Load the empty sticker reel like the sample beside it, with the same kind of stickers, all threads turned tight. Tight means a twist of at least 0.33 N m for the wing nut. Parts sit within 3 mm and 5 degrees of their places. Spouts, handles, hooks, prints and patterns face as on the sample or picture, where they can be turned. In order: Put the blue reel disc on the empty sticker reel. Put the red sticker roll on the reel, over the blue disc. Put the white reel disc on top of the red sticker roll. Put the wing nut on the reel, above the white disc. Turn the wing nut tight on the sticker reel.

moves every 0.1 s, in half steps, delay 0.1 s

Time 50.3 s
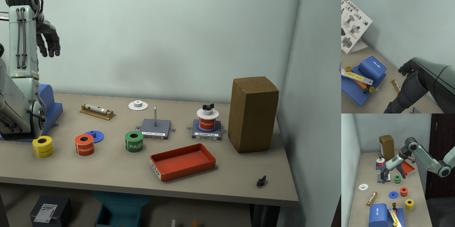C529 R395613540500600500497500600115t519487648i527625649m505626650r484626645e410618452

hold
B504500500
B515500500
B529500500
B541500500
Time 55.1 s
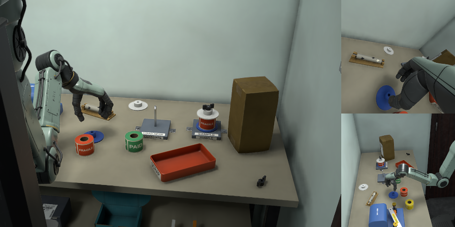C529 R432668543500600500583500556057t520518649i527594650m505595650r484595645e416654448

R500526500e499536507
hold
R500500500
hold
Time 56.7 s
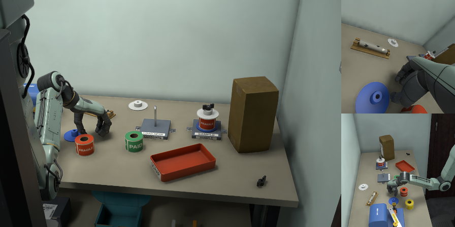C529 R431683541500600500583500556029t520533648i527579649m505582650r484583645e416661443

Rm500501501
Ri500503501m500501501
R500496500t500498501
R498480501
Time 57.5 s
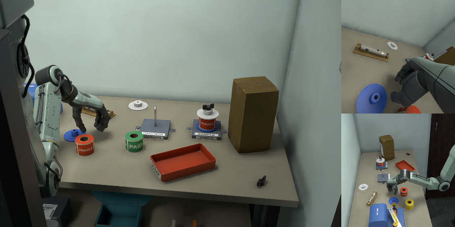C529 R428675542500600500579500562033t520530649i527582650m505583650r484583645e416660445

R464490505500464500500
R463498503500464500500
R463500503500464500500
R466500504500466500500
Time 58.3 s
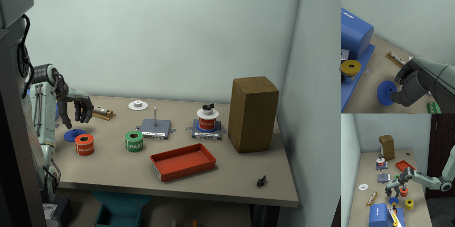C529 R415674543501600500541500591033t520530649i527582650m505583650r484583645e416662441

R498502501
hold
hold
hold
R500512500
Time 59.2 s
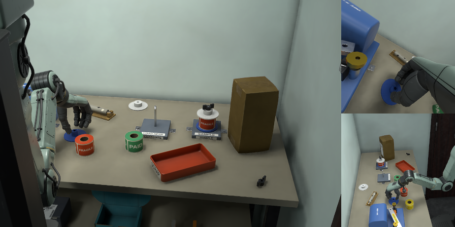C529 R414681543501600500540500592033t520530649i527582650m505583650r484583645e416662437

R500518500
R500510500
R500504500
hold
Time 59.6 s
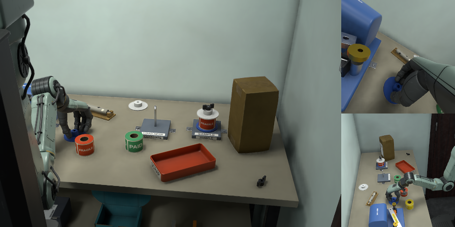C529 R414683543501600500540500592033t520530649i527582650m505583650r484583645e416663436

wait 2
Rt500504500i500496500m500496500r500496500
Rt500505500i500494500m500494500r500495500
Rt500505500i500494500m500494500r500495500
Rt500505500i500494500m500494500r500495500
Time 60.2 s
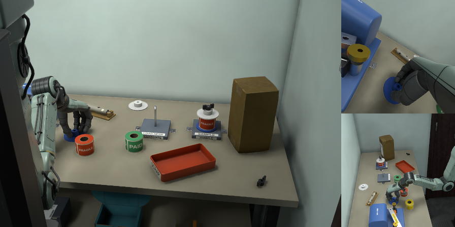C529 R414683543501600500540500592023t520534649i527577650m505577650r484579645e416663436

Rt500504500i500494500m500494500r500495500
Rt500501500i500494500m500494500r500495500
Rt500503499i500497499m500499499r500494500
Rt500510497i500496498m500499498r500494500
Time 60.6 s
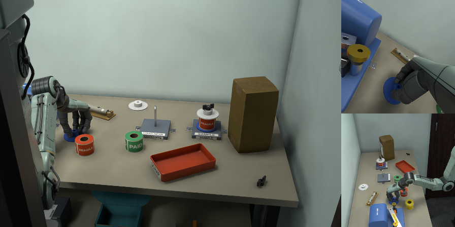C529 R414683543501600500540500592018t520535649i527572651m505572651r484572646e416663436

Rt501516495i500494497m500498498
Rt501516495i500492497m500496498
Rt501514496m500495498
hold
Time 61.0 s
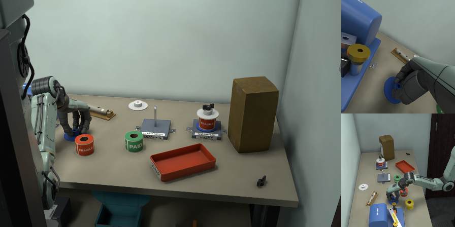C529 R414683543501600500540500592015t520539648i528573650m505574650r484568646e416663436

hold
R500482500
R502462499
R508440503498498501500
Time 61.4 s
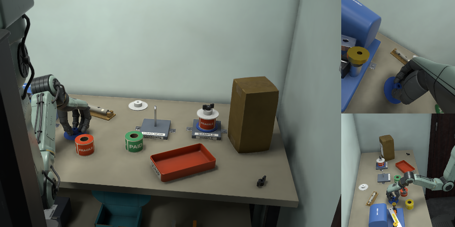C529 R414679543501600500540499592015t520539648i528573650m505574650r484568646e416662438

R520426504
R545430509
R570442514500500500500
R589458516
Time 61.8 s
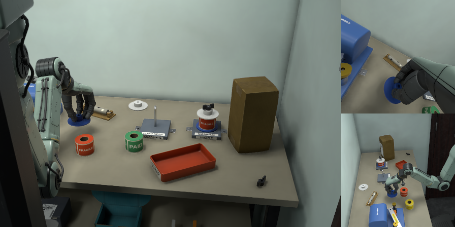C529 R423665545500600500539500592015t520539648i528573650m505574650r484568646e418660447

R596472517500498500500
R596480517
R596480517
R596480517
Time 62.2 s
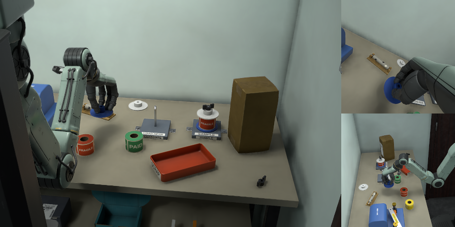C529 R445659549499600500538500592015t520539648i528573650m505574650r484568646e426657454

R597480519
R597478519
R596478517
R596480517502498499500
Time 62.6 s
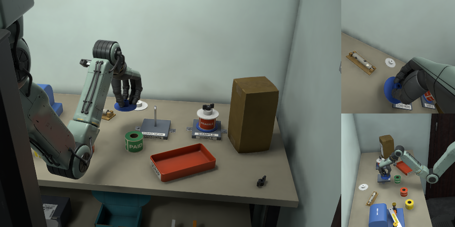C529 R466655553500600500538501592015t520539648i528573650m505574650r484568646e437652461

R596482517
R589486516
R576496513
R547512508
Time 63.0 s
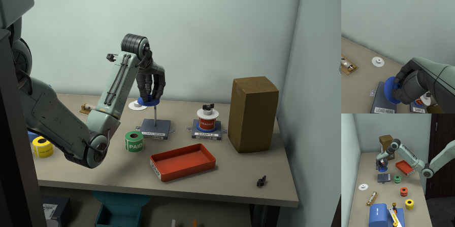C529 R486652556499600500537500593015t520539648i528573650m505574650r484568646e447646466

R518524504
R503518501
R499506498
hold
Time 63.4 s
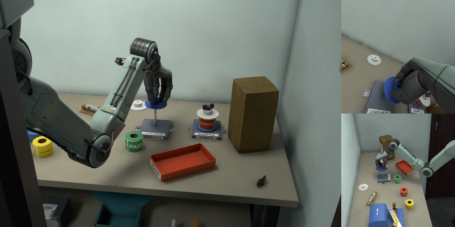C529 R488656557500600500537500593015t520539648i528573650m505574650r484568646e448647465

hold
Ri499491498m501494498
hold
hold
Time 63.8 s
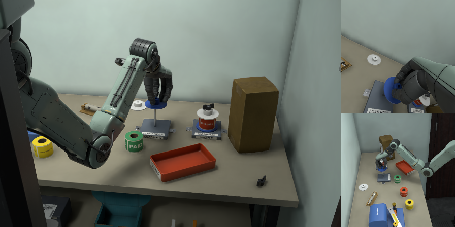C529 R488656557500600500538500593015t520538648i527572650m505574650r484568646e448647464

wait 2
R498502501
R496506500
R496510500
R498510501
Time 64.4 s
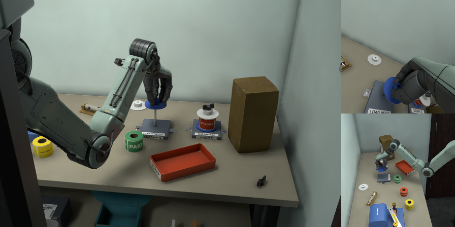C529 R488657557500600500538500593015t520538648i527572650m505574650r484568646e447648464

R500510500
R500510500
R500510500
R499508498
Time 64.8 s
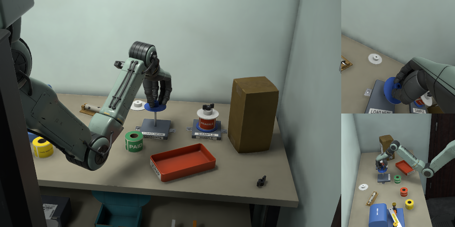C529 R488659557500600500538500593015t520538648i527572650m505574650r484568646e446648463

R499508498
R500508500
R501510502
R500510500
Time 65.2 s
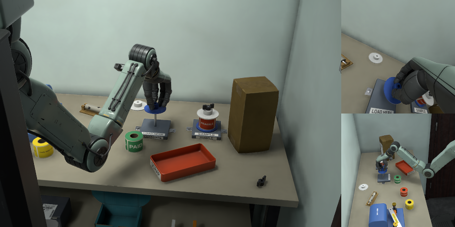C529 R488661557500600500538500593015t520538648i527572650m505574650r484568646e446649462

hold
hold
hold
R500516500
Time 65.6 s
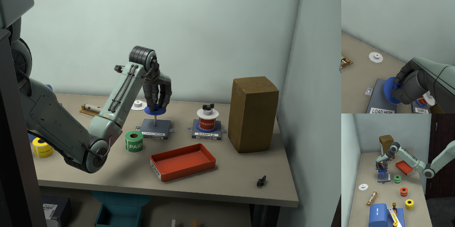C529 R488662557500600500538500593015t520538648i527572650m505574650r484568646e446649462

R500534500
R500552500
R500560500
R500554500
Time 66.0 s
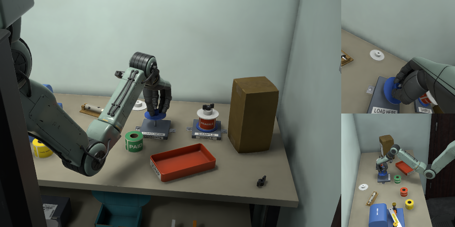C529 R488671557500600500537500593015t520538648i527572650m505574650r484568646e444652458

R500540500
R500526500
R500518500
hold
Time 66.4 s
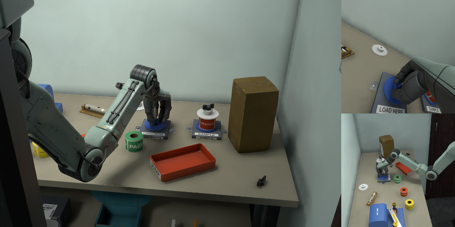C529 R488679557500600500537500593015t520538648i527572650m505573650r484568646e443653456

hold
hold
Rt500510497i499493497m501496498
Rt500503499i500498499m500499499
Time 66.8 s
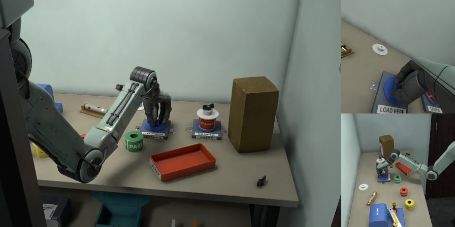C529 R488679557500600501538500593015t520538648i527572650m505573650r484568646e443653456

Rt500499500i500501500m500501500
Rr500501500
Ri500501500m500501500r500502500
R500496500t500499500i500501500m500501500r500502500
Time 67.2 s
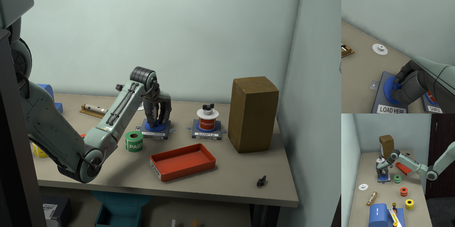C529 R488679557500600500538500593019t520536648i528574650m505575650r484569645e443653456

R500482500t500497500i500503500m500503500r500504500
R500464500t500493500i500509500m500508500r500508500
R500438500i500509500r500511500
R497418499i500505500m500504500r500510500
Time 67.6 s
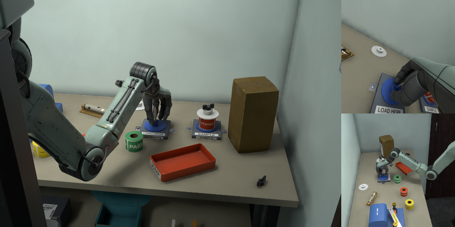C529 R488672557500600501538500593032t520530648i528582650m505582650r484577645e444652458

R487408493500498500500t500499500
R471414483498494501500i500501500m500501500r500504500
R447446466498492501500t500496501i500504500m500504500r500505500
R425484453497490499500t500492501i500508500m500508500r500508500
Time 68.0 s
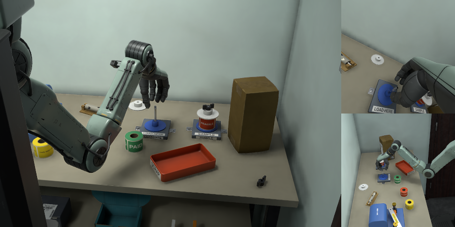C529 R481654553500600501534499594037t519528649i528584650m505584650r484585646e444650462

R412504446498488501500t500490500i500510500m500510500r500510500
R411510444498486501500t500489500i500510500m500511500r500511500
R411516444498486501500t500489500i500510500m500510500r500511500
R412516446498488501500t500489500i500511500m500510500r500510500
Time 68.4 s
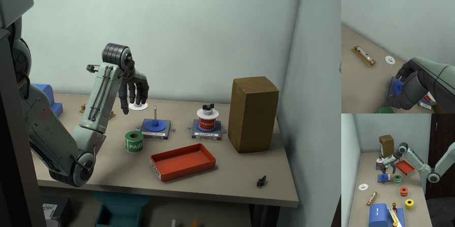C529 R462656541501600501525499597063t519515649i528597650m505598650r484599646e435657451

R411514444498488501500
R411514444498486501500
R411516444499486503500
R414518445499488503500
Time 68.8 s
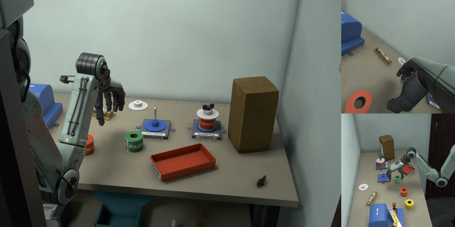C529 R443659528501600501516499599077t519508649i528605650m505604650r484605646e426662438

R421526450498488501500
R435534459498490501500
R461538475
R485536492499498503500
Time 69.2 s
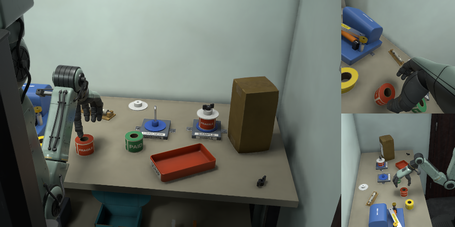C529 R429665520501600501510499600077t519508649i528605650m505604650r484605646e421665425

R497522499
hold
hold
hold
hold
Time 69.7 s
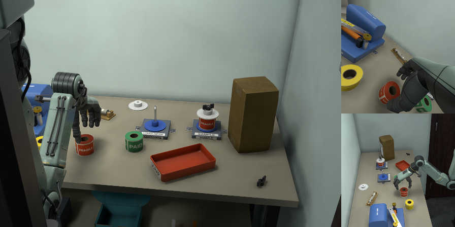C529 R429668519500600500509500600077t519508649i528605650m505604650r484605646e421665423

R502516499
R502532499
R499540498
R499542498t500502500i500499500m500498500r500498500
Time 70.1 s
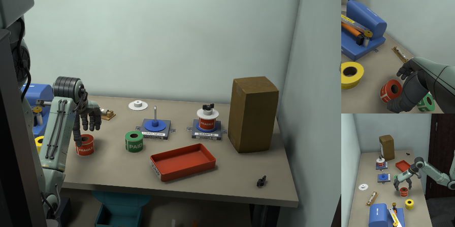C529 R429674519500600500509500600077t519508649i528605650m505604650r484605646e420665419

R499536498i499500500m500499500
R500524500t500506500i499498500m500499500
R500512500t500501500i500499500m500499500
Rt500501500
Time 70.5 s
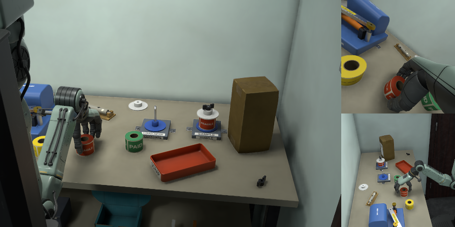C529 R429680519500600500509500600072t519512649i527604650m505603650r484603646e420665415

Rt500498500i500499500
Rt500501500m500498500r500498500
Rt500504500i500496500m500495500r500495500
Rm500495500
Rt500504500i500496500m500495500r500495500
Rt500504500i500496500m500495500r500495500
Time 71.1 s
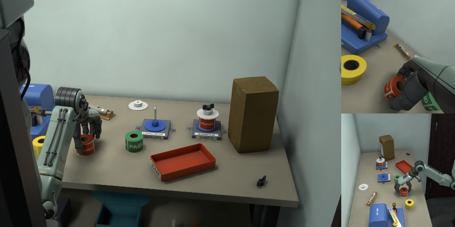C529 R429680519500600500509500600065t519514649i527600650m505598650r484598646e420665415

Ri500496500m500495500r500495500
Rt500498500i500495500m500495500r500495500
Ri500495500m500499500r500495500
Rt500498500i500495500r500495500
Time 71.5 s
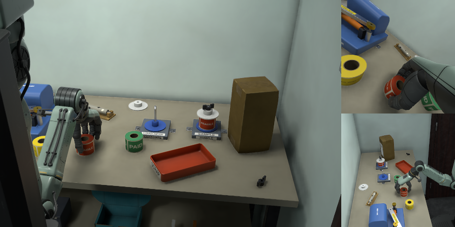C529 R429679519500600500509500600059t520515649i527594650m505593650r484592646e420665415

Ri500494500r500495500
Rt500505499i500498499m500498499r500497500
Rt501511499i500496499m500496499
Rt501517498i500493499m500495499
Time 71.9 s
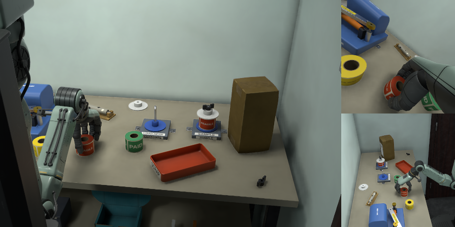C529 R429680519500600500509500600057t519516648i527592650m505592650r484587646e420665415

Ri500491499
Rt501516498i500489498m500494499r500499500
Rm500493499r500498500
hold
Ri499490499
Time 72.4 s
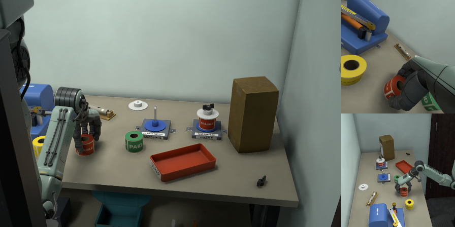C529 R429680519500600500509500600055t520517648i528591650m505591650r484585646e420665415

hold
R500496500
R500482500
R503462501500502500500
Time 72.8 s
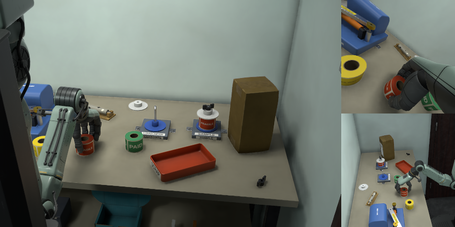C529 R429678519500600500509500600055t520517648i527591650m505591650r484585646e420665416

R510436506500506500500
R521420514498510501500
R545426531498514501500
R569442544499516498500
